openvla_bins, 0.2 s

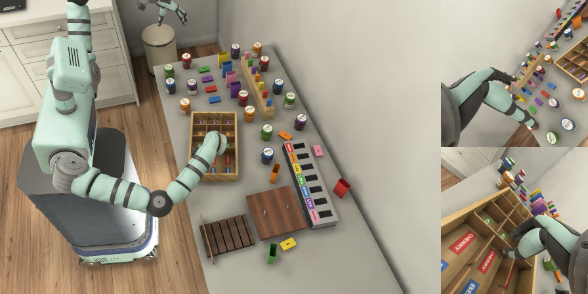R -27 -3 1508, 2 53 85, 2 -85 52, 22, tips 12 22 105, 18 57 105, 3 56 105. L -190 -485 1436, 0 57 82, -100 7 -5, 81, tips 13 10 103, 18 -89 104, 3 -90 105. Base. Camera 2158, 0 -57 -82

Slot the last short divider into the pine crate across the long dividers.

128 119 100 128 138 143 71 128 128 128 128 128 128 128 128 128 128 128 128 128 128 128 255 128 128 128 128 128 128 128 128 128 128 128 128
